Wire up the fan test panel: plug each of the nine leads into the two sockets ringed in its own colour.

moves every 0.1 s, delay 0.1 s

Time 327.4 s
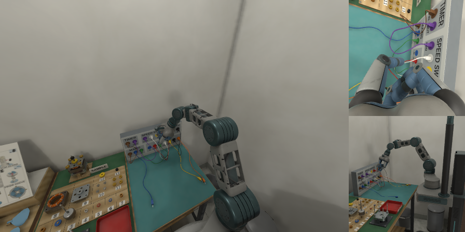C531 R478636394450586506511499599021t500478658i477500594m500518657r517500622e544567332

R493501476499469500500
R492501476499469500500
R492502476499469500500
R491501476499469500500e474503522
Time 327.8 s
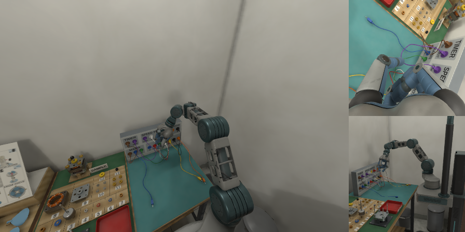C531 R476635384453587485468499595021t500478658i477500594m500518657r517500622e540571341

R491501475499469500500e468497518
R491503476499471500500e465493511
R492506480499476500500e466492504
R493508483499480500500e466491499
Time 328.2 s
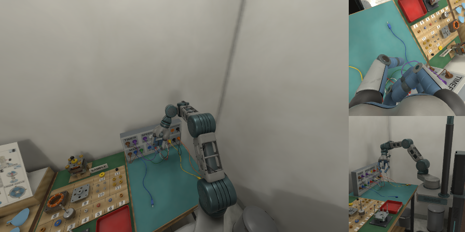C531 R473636374463587466432499573021t500478658i477500594m500518657r517500622e529570347

R493511482499480499500e466493497
R492519479499475500500e471499499
R492527476499471500500e477505503
R492533475498470500500
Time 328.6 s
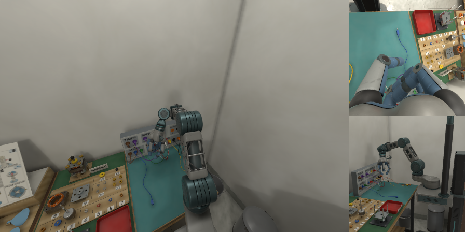C531 R470641366475586455412500548021t500478658i477500594m500518657r517500622e517568347

R492536474498470500500
R491538474497470500500
R491536475497471500500
R491532478498474500500
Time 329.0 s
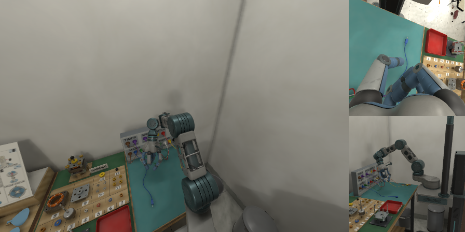C531 R467656355497584446400500507021t500478658i477500594m500518657r517500622e508573349

R493526481499478500500
R496519487499485500500
R497512492499491500500
R499505497500496500500
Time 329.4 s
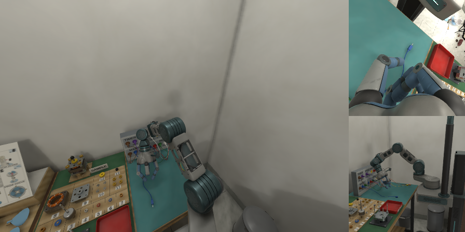C531 R465667347515582444403500475021t500478658i477500594m500518657r517500622e500580350

hold
hold
hold
R501503495499500500500
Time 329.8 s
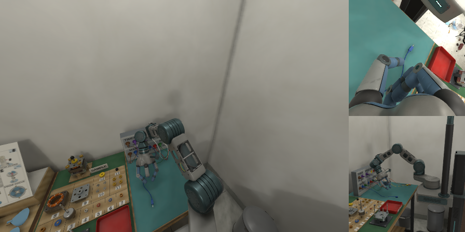C531 R465668346517582445404500471021t500478658i477500594m500518657r517500622e499580350

R503507488497499499500
R506513479494498498500
R507518472491498498500
R508522468491498497500
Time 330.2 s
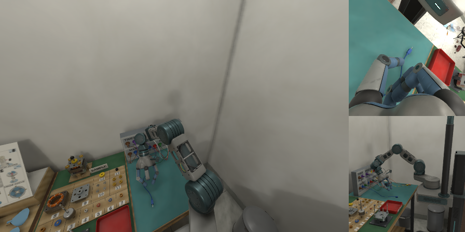C531 R466671341519579442405500470021t500478658i477500594m500518657r517500622e498582349

R509524470492499497500e496516501
R507524478495499498500e496517501
R505522486497500499500e498515501
R502517493499500500500
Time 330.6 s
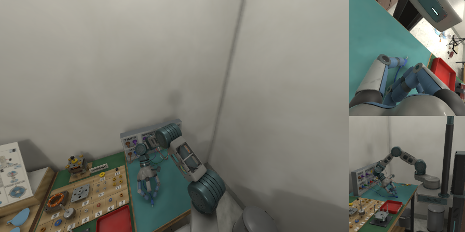C531 R469681329523571434405500468021t500478658i477500594m500518657r517500622e496588350

R500511498
hold
hold
R500500500
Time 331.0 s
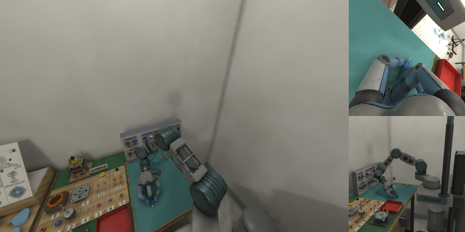C531 R470686328523571433405500468021t500478658i477500594m500518657r517500622e495591350

hold
hold
Rt500506499m500491499
hold
Rt500505500m500491499
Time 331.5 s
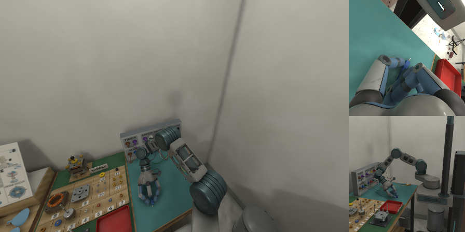C531 R470686328523571433405500468014t500481658i477500594m500514657r517500622e495591350

Rm500495499
Rt500503500m500492498
Rt500504499m500489496
Rt500505498m500487494
Rt500507497m500486492
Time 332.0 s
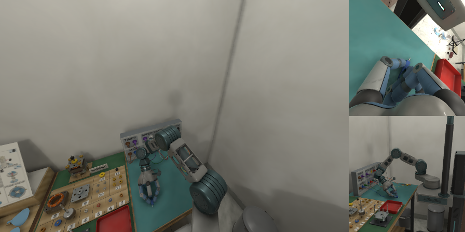C531 R470686328523571433405500468008t500483659i477500594m500510658r517500622e495591350

Rt500508496m500488493
Rt500509495m500489493
hold
hold
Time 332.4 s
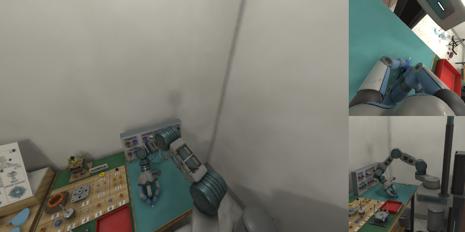C531 R470686328523571433405500468007t500483658i477500594m500509658r517500622e495591350

hold
R500496500
R500492500
R500486500500501500500
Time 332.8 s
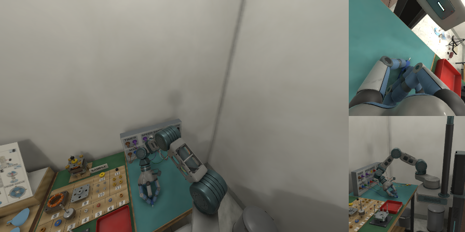C531 R470686328523571433405500468007t500484658i477500594m500510658r517500622e496591350

R500482501500503500500
R501479505502507501500
R502480508503512501500
R503482511504518501500
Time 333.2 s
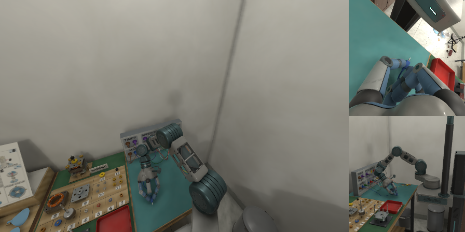C531 R470679329519572433404500473007t500484658i477500594m500510658r517500622e499586349

R502486514505524501500
R503489516507527500500
R504491517507528499500
R503492516506528499500
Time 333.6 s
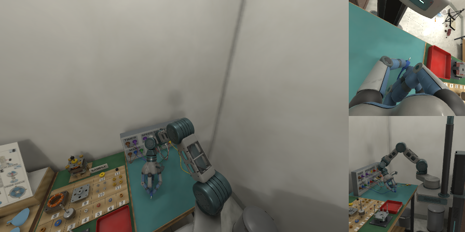C531 R470673334498577436400500504007t500484658i477500594m500510658r517500622e511577347

R503493516505529499500
R505495515504529499500
R506496515503529499500
R505497515502529499500
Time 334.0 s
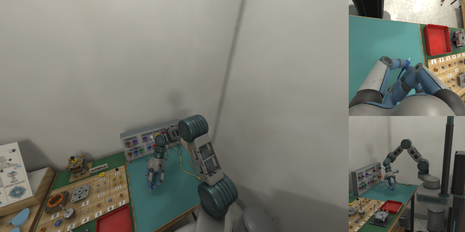C531 R471670341475582448410500544007t500484658i477500594m500510658r517500622e523570341

R505498515501530499500
R505498514501530499500
R506499514501529500500
R505499513500529500500e518493483
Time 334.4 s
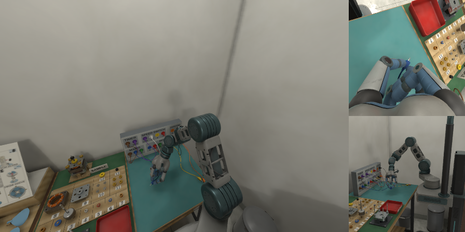C531 R473669348457583465437500577007t500484658i477500594m500510658r517500622e532565335

R505500513500529501500
R506501511500529502500
R505503511499529503500
R505504509499529504500
